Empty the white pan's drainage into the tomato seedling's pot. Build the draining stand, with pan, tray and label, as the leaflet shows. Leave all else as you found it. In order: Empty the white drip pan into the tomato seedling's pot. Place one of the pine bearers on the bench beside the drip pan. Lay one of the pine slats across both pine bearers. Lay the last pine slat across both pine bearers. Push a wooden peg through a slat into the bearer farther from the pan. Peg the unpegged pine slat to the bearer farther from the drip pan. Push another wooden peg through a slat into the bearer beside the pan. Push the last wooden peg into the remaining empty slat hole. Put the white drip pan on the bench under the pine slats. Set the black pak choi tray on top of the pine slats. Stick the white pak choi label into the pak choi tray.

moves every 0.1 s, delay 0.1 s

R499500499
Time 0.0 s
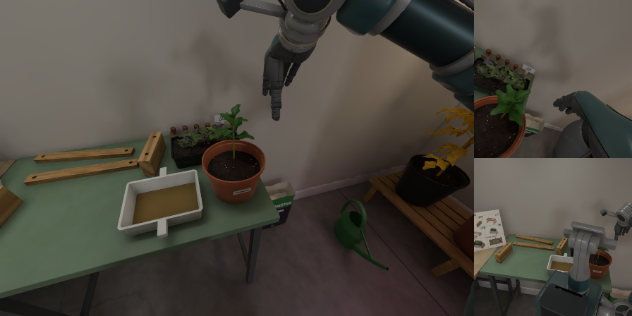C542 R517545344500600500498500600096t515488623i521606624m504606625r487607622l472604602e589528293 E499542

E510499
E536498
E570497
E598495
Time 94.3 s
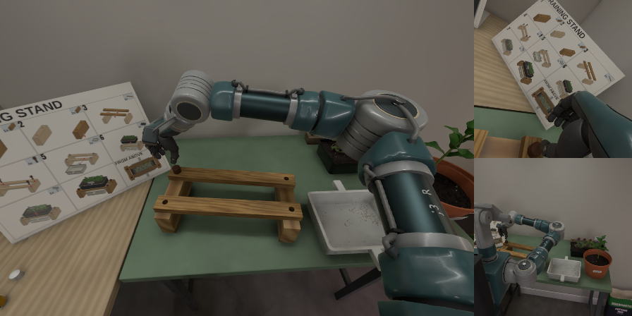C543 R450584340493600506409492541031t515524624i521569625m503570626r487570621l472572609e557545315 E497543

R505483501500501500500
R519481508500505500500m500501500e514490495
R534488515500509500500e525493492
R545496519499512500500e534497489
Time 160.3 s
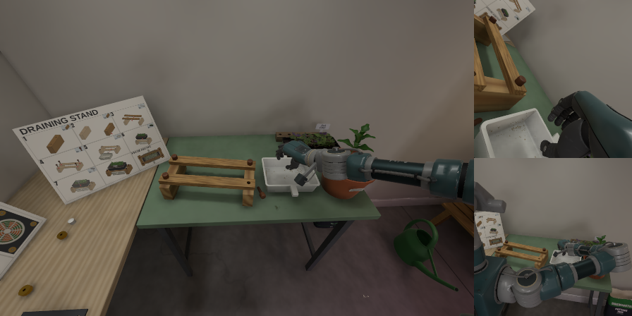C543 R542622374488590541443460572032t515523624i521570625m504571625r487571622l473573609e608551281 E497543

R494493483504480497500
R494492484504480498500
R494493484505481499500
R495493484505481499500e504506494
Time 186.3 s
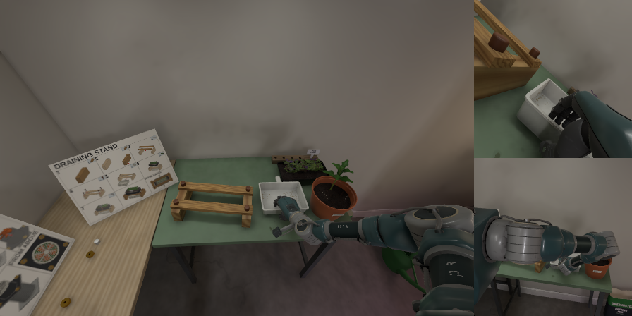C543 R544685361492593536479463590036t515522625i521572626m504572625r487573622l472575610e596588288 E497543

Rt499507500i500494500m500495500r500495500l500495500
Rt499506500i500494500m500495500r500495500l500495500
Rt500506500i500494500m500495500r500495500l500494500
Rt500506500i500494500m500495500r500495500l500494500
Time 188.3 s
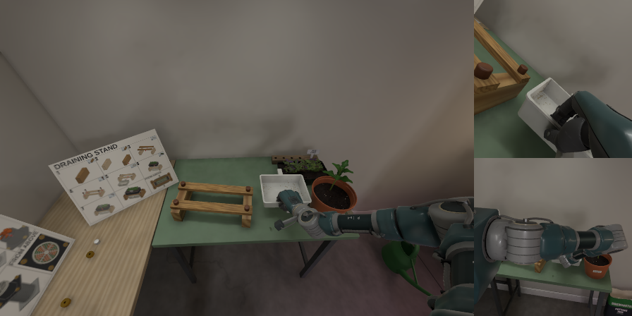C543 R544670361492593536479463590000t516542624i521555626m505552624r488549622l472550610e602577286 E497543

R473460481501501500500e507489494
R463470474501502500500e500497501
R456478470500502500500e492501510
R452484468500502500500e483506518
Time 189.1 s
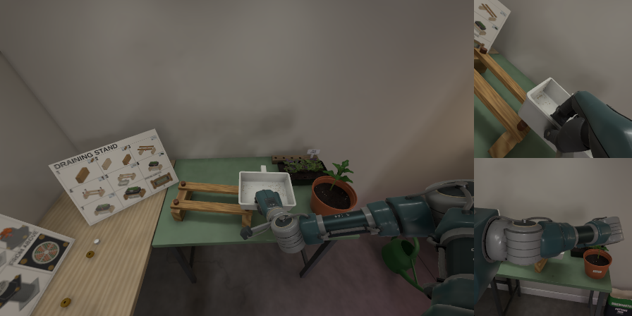C543 R516648341493593536483463591000t516542624i521555626m505552624r488549622l472550610e596574293 E497543

R451496466500502500500e457524524
R451500466500502500500e452529521
R451503465501503500500e447532518
R451506465e443534512
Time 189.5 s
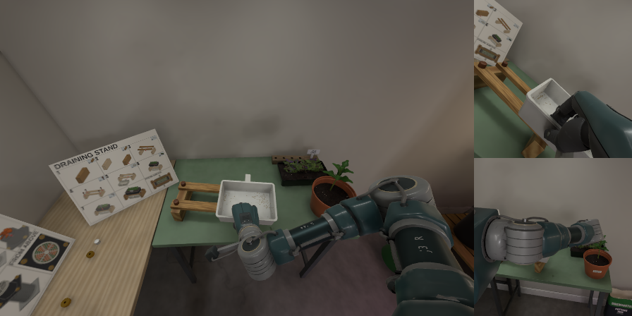C543 R496646327494593536485463592000t516542624i521555626m505552624r488548622l472550610e579584303 E497543

R451508465501502500500e442534506
R452510466500502500500e442533500
R453512466500502500500m500494497r501494497e446538490
R454515467500502500500e454548475
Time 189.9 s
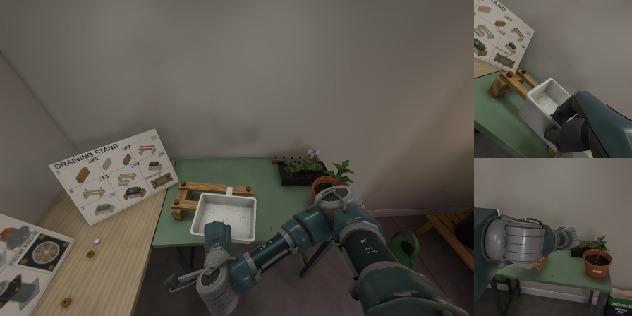C543 R477650313496593537488463592000t516542624i521555626m505552624r488548622l472550610e555599306 E497543

R456519467501502500500e461554463
R465528474501502500500e475551456
R478539483e491544454
R490547492e505537455
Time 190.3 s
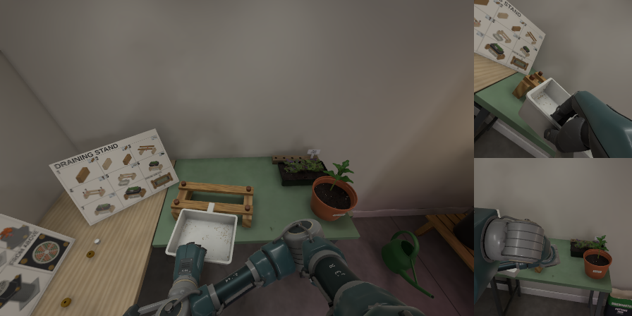C543 R460658301497593537491463592000t516542624i521555626m505552624r488548622l472550610e540619293 E497543

R497549497e508527464
R500543499
R501533500
R500520500
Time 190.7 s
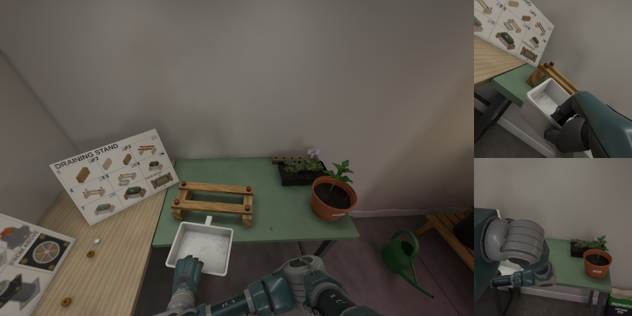C543 R457677299497593537492463593000t516542624i521555626m505552624r488548622l472550610e540630279 E497543

R500509499
hold
R500499499
hold
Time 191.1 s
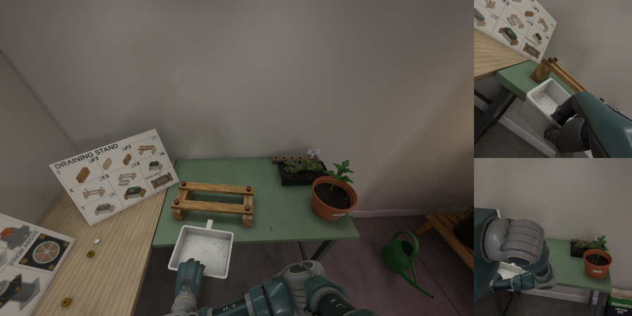C543 R458683299497593537492463592000t516542624i521555626m505552624r488548622l472550610e541632277 E497543

Rt502536479m499495497r501493496
R500500500500500499500
R501503501498498498500
R502505504496497498500
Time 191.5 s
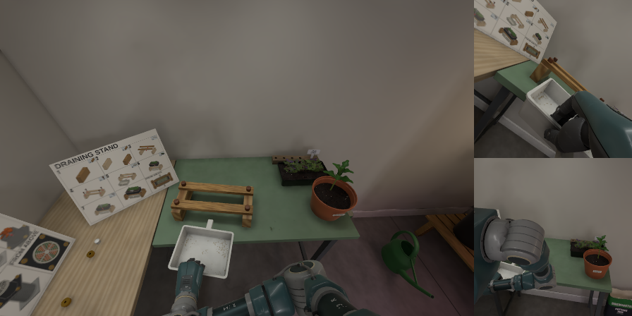C543 R458683299497593537491463593000t516542624i521555627m504552624r488548622l472550610e541631277 E497543

R503505514
R503504523498499499500e505492512
R503502527e504491514
R502501528500499499500e504491513
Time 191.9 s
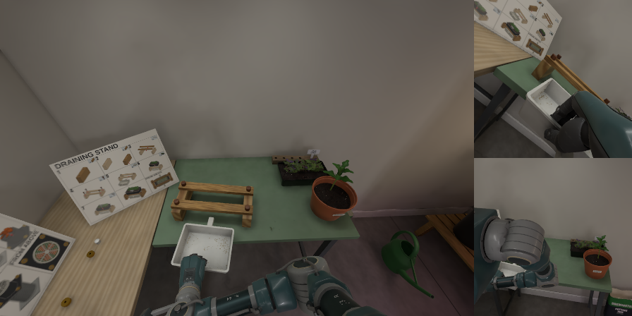C543 R459685305498595533488467594000t516542624i521555627m503552624r487548622l472550610e543630280 E497543

R502501527e504492510
R503500528e503492510
R503501527e503493510
R503501528e502493510
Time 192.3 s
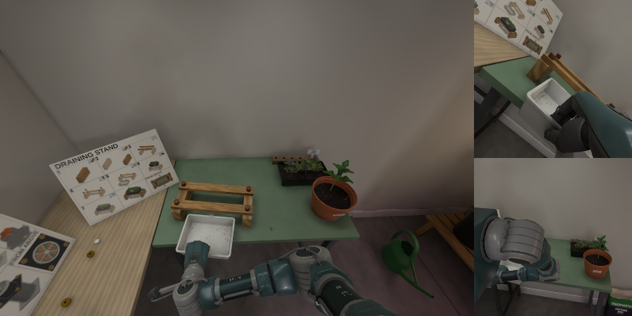C543 R460685316498595532487468594000t516542624i521555627m503552624r487548622l472550610e544626284 E497543

R502501528e501493509
R502500528t501536480m501496498e501492509
R502501528e500492508
R503501527e500493508
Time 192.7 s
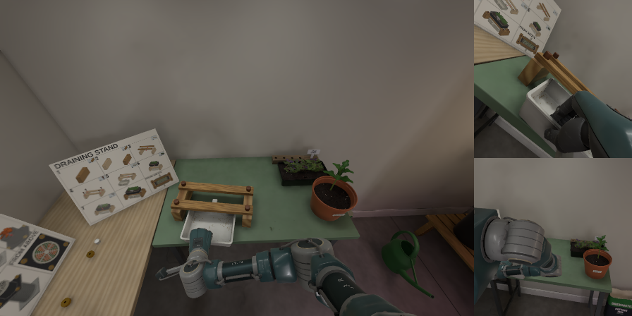C543 R461686328498595532487468594000t516542624i521555627m504552624r487548622l472550610e545623288 E497543

R503501524e499494507
R502501519e499495506
R501501511
hold
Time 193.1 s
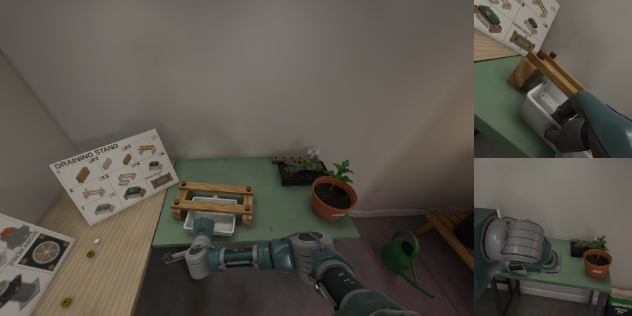C543 R462686338497595532487468594000t516542624i521555627m504553624r487548622l472550610e545621291 E497543

hold
Rt501534481m500496498
Rt500517493i499488495m500498499r501497498
Rt500499500i500501500m501500500r500501500
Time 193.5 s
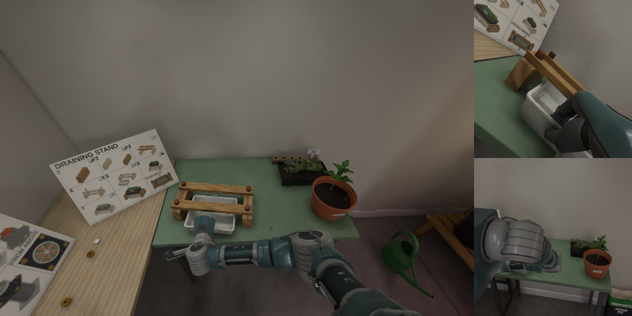C543 R462686340497595532487467594000t516542624i521555627m504553624r487548622l472550610e545620291 E497543

Rm500501500l500501500
Rt500499500i500501500m500502500r500501500l500502500
Rt500499500i500502500m500502500r500502500l500503500
Rt500497500i500503500m500503500r500504500l500504500
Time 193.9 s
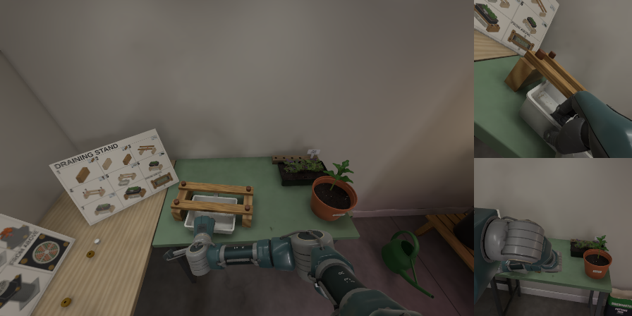C543 R462686340498595533487467594001t516540624i521557627m504554625r487550622l472551610e545620291 E497543

R499500499t499490499i500508498m500509500r500514501l500513500
Rt499490500i500508499m500510501r500512500l500511500
Ri500505499m500506501r500508499l500507499
Rt500497500r500503499l500505499
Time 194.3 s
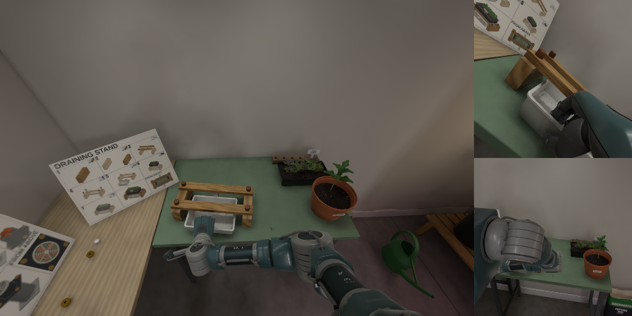C543 R463686339498595533487467594016t515532624i521563625m504562625r487561622l472562610e545620291 E497543

Ri500499500r500502500l500504500
R499499499
hold
hold
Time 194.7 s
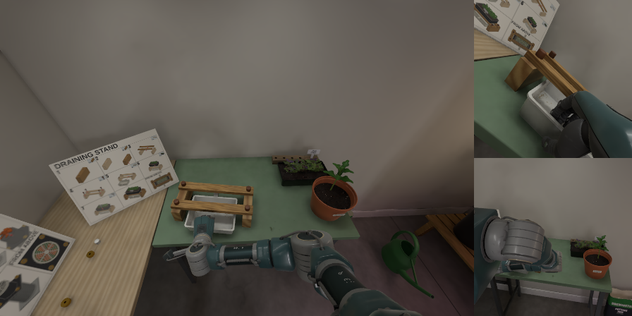C543 R462686339498595533487467594020t515529624i521565625m504564626r487565622l472567609e545620291 E497543

R499498499i500501500m500501500r500501500
R499490499t500496501i500504500m500504500r500504500l500504500
R500481499
R500474500t500497500
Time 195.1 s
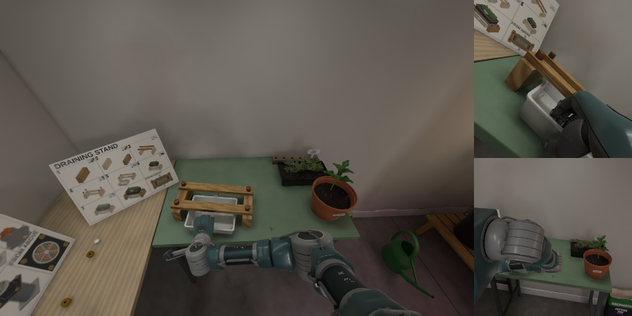C543 R462685339498595533487467594022t515528624i521566625m504565626r487566622l472568609e545620291 E497543

R501472497500501500500e506492507
R501476484502504501500e503498501
R503484468504508501500e499508492
R504493455505511501500e495517484
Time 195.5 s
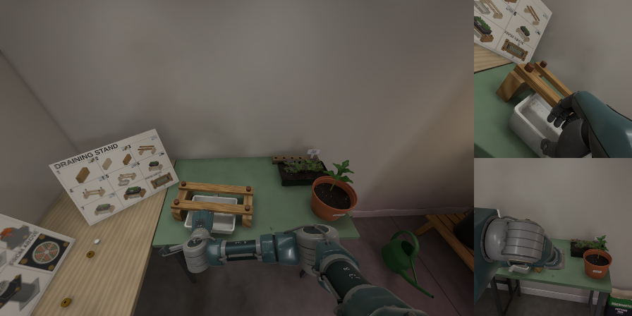C543 R463674337498594533489466594028t515526624i521568625m504568626r487569622l472571609e547618293 E497543

R505498452505512501500e491519480
R504508457505510500500
R503517466504508500500
R501527480503505500500
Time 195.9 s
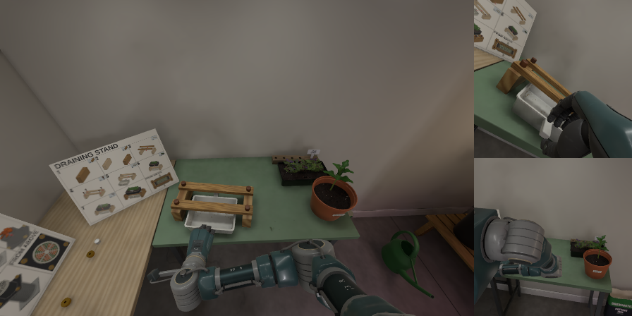C543 R465673320502592540504460592028t515525624i521568625m504568626r487569622l472571609e545625286 E497543

R500530493
R501526504e495503496
R500518509
R500509514
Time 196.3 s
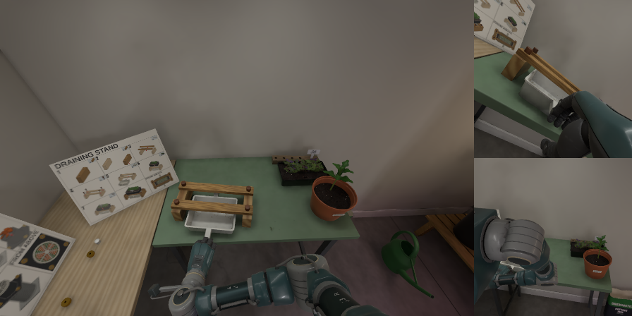C543 R466684316504591542508458590028t515525624i521568625m504568626r487569622l472571609e542629280 E497543

R500503515
R501499516
R501499516m500501500
R501500516500501500500
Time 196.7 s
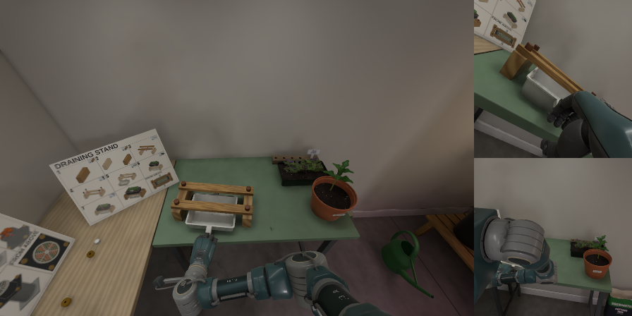C543 R466686322504591542508458590028t515525624i521568625m504568625r487569622l472571609e542628282 E497543

R501500516
R500500515e498494508
R501499514
R500499508
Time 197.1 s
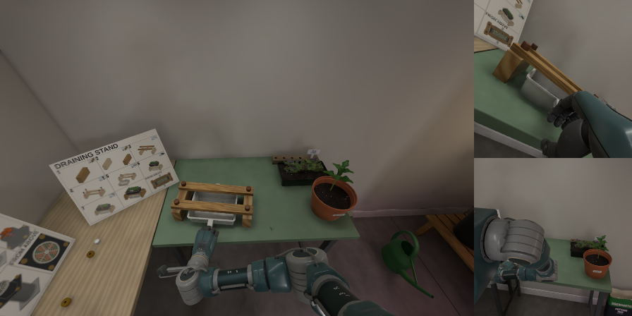C543 R467687329504591542509458590028t515525624i521568625m504568625r487569622l472571609e541627284 E497543

hold
R499500495
R498500492
R498500493
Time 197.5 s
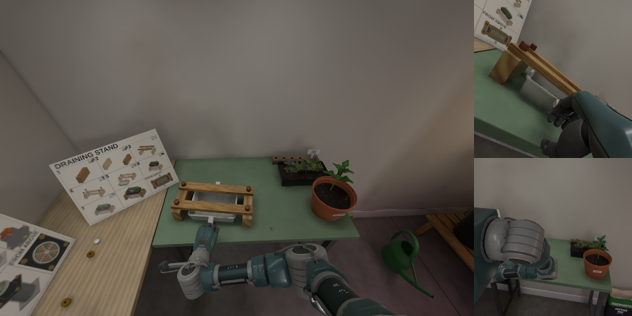C543 R467686331504591542509458590028t515525624i521568625m504569625r487569622l472571609e541626285 E497543

hold
hold
hold
hold
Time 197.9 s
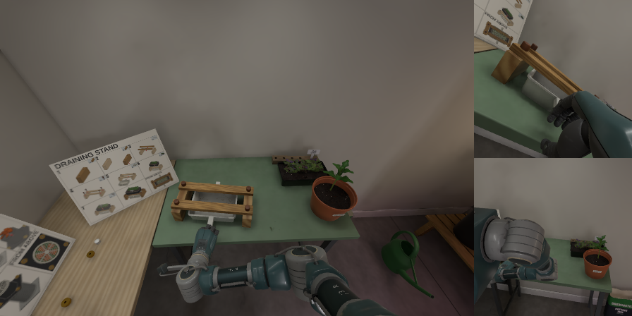C543 R467686330504591542509458590028t515525624i521568625m504569625r487569622l472571609e541626284 E497543

R500490499
R500479499
R500467499
R499459499e506490513
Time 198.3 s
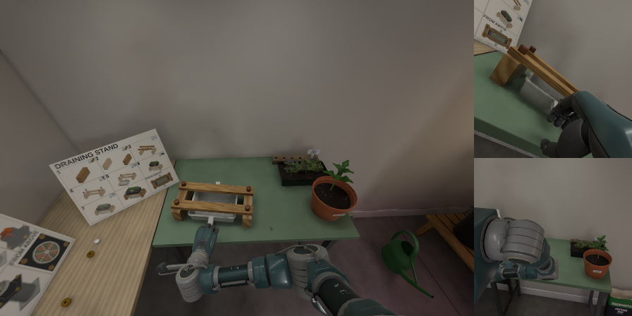C543 R467683330504591542509458590028t515525624i521568625m504569625r487569622l472571609e543626285 E497543

R499455500e505488515
R499454500e504487514
R499454500e503488512
R501454500e502488513
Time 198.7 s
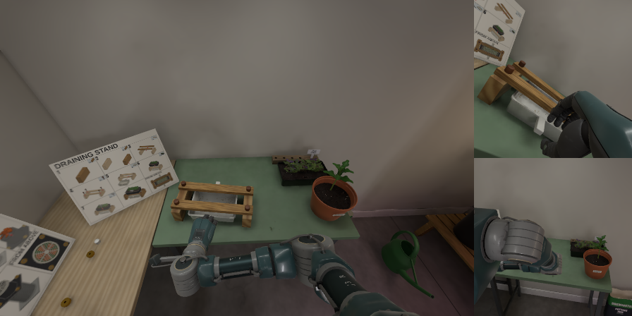C543 R467665329504591542509458590028t515525624i521568625m504569625r487569622l472571609e545621290 E497543

R507457505e508486513
R516462511499500499500e517484513
R529475520e531483509
R540489527499499500500e543484504
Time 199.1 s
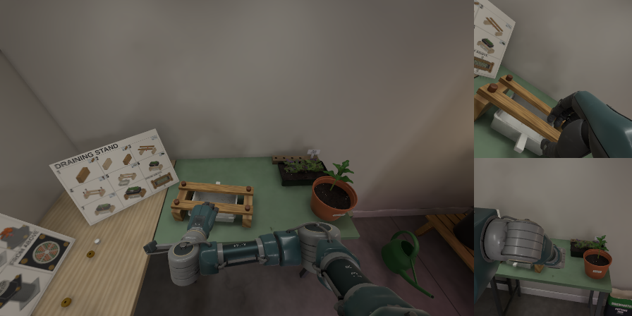C543 R470647332504591541508458591028t515525624i521568625m504569625r487569622l472571609e549616295 E497543

R545498531499498500500e549483500
R546500531498498500500e548481497
R545500531e545480495
R545500531499499500500e543480492
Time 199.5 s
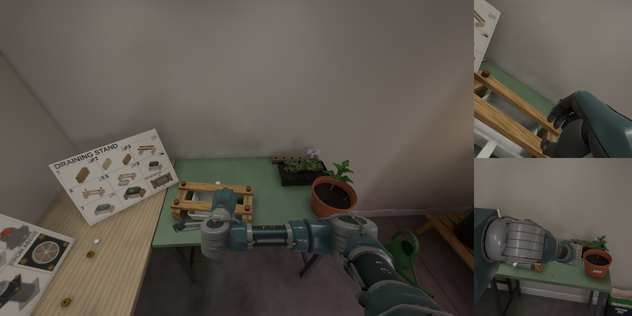C543 R487645344503592539506460592028t515525624i521568625m504569625r487569622l472571609e567608296 E497543

R545500531499498500500e540480490
R546499532498498500500e537478490
R546500531e533479490
R545500531499499500500e529480489
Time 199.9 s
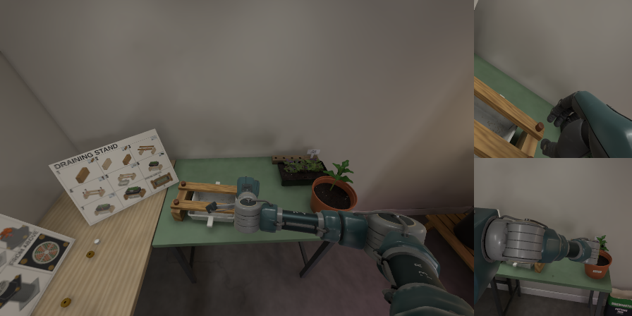C543 R506645357502593537504462593028t515525624i521568625m504569625r487569622l472571609e583600292 E497543

R545499531499498500500e526481489
R545499531498498500500e523481490
R545500530e519483491
R545499531499499500500
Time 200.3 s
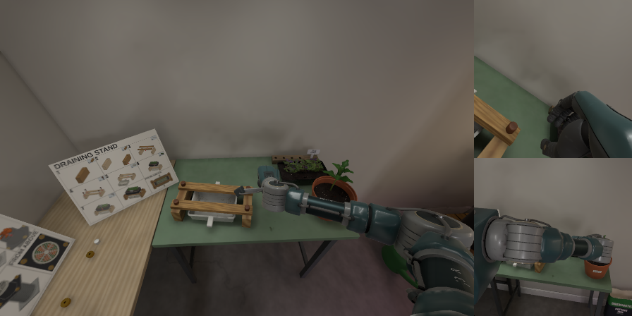C543 R524645370501594535502465594028t515525624i521568625m504569625r487569622l472571609e594592288 E497543

R545499531499498500500
R545499531498498500500
R545499530
R546499530499499500500
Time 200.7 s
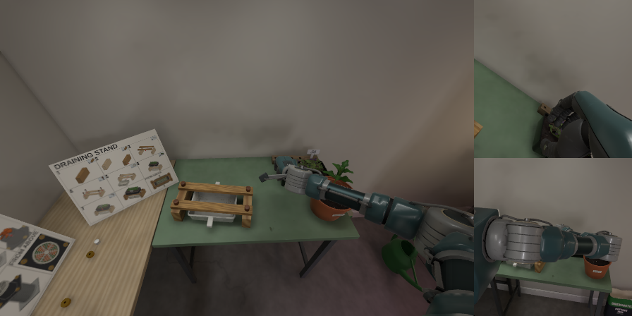C543 R543645383500594533500467594028t515525624i521568625m504569625r487569622l472571609e599587286 E497543

R545499530499498500500e501486506
R542499529499498499500
R533498523499499499500
R522499515
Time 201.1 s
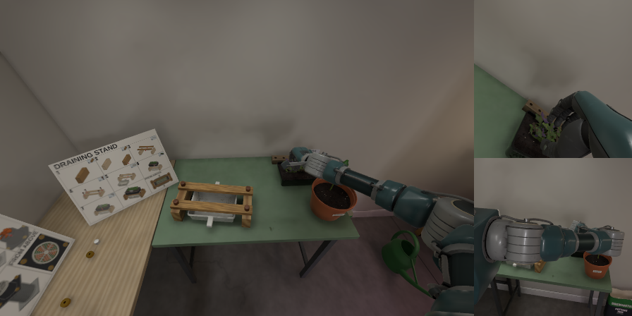C543 R562645396499595531498469595028t515525624i521568625m504569625r487569622l472571609e599581288 E497543

R511498507
hold
hold
hold
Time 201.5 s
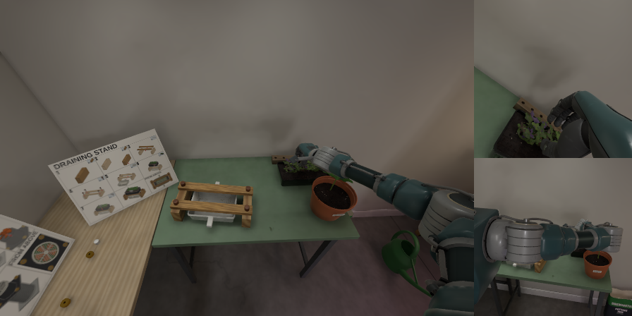C543 R568644401500595531498469595028t515525624i521568625m504569625r487569622l472571609e598579289 E497543

hold
hold
hold
R498500498
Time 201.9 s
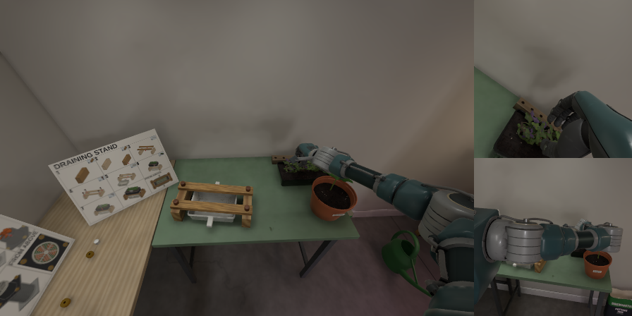C543 R568645401500595531498469595028t515525624i521568625m504569625r487569622l472571609e598579289 E497543

hold
hold
hold
R499501498
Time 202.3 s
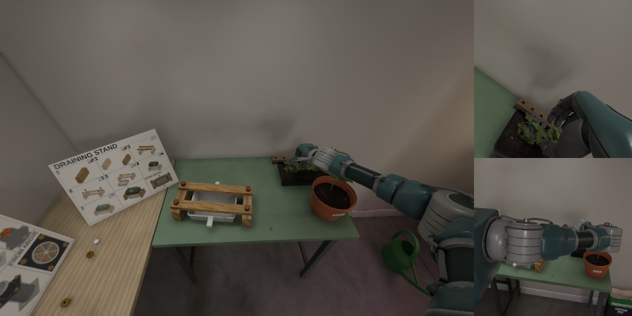C543 R568645401500595531498469595028t515525624i521568625m504569625r487569622l472571609e598580289 E497543

R499507498e499507502
R499516499e499515502
R499523499e499523502
R499527499e498527501
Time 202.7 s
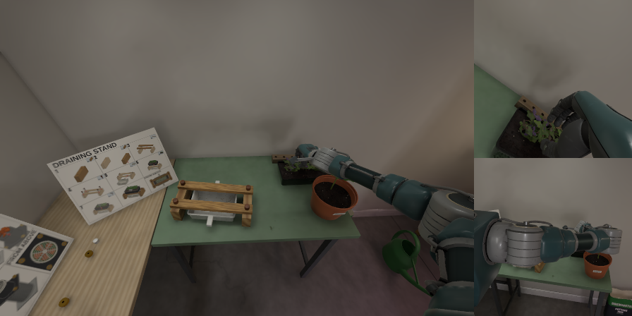C543 R568645401500595531498469595028t515525624i521568625m504569625r487569622l472571609e598579290 E497543

R499528498e498527501
R499526498e498526501
R498521499e499524501
R498517499e500521501
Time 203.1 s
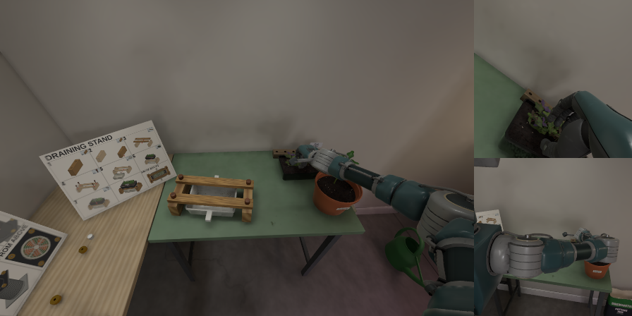C543 R568647400500595531498469595028t515525624i521568625m504569625r487569622l472571609e598580290 E497543

R498511499e501515501
Re500507500
hold
hold
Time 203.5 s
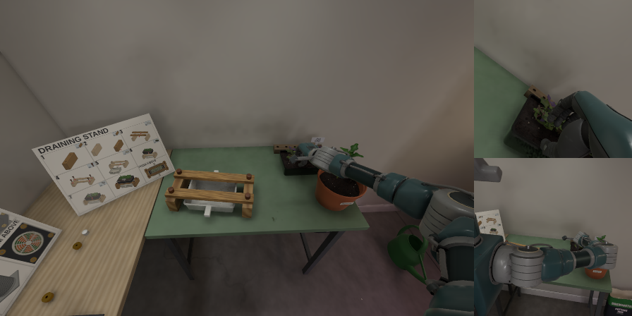C543 R568644401500595531498469595028t515525624i521568625m504569625r487569622l472571609e598579290 E497543

R499501498
hold
R500500498500499500500t500504500i500495500m500495500r500496500l500495500
R500501498500496500500t500508498i499495499m500497499
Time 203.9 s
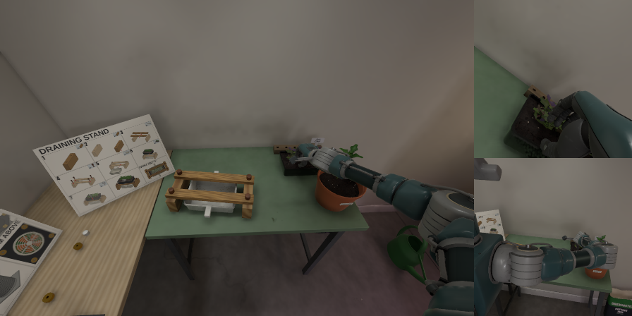C543 R568645401500595531498469595028t515525624i521568625m504569625r487569622l472571609e598580290 E497543

R501504499500492500500t500501500i500498500m500498500r500498500l500498500
R501509499500488500500t500503499i500497499m500499499r500498500l500499500
R502513499500489500500t501514496i500491498m500495499r500499500
R501516499501493500500t500500501i500500501m500498500
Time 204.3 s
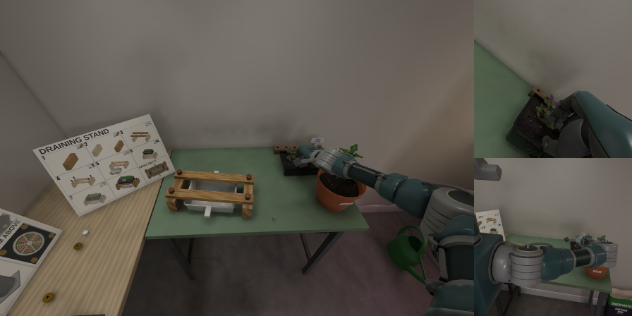C543 R568647401496595530488470595020t515530624i521564625m504565625r487565622l472567609e598577291 E497543

R499515498t501506499i500497500m500498500
R498509497500499500500t499492503i500505501m500502501
hold
hold
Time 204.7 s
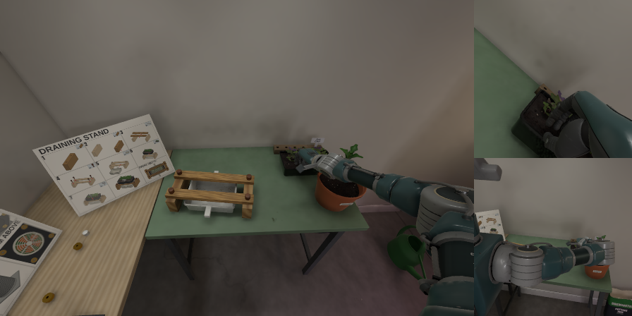C543 R569653401494595530482469593011t516535623i521560625m504563625r487564622l472567609e596578292 E497543

Rt500498500
hold
hold
hold
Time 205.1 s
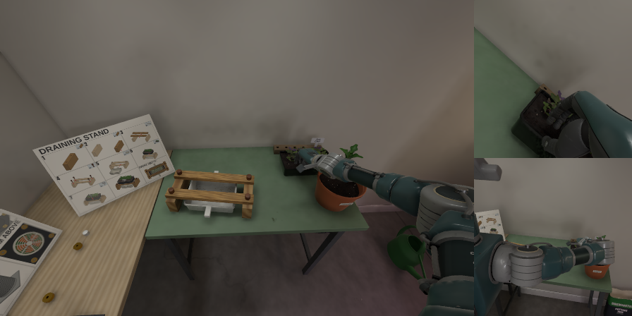C543 R569653401494595530482469593019t515530624i521564625m504564625r487564622l472567609e596577292 E497543

hold
R497506497
R497512496
R497516496
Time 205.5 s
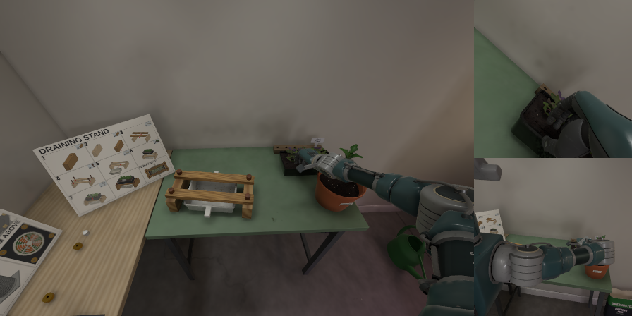C543 R569653401494595530482469593019t515530624i521564625m504564625r487564622l472567609e596578292 E497543

R498514497
R498509498
hold
hold
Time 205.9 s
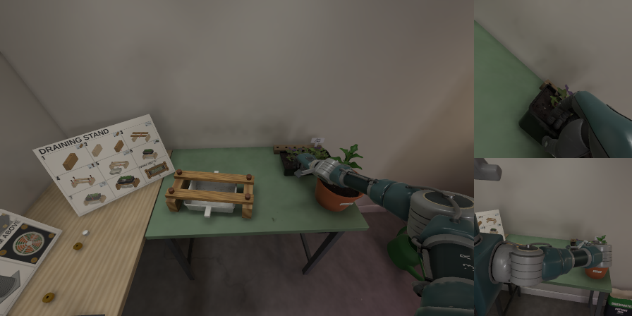C543 R568659400494595530482469593019t515530624i521564625m504564625r487564622l472567609e594582292 E497543

hold
Rt500505500i500495500m500495500r500495500l500494500
hold
Ri500495500m500495500r500494500l500494500
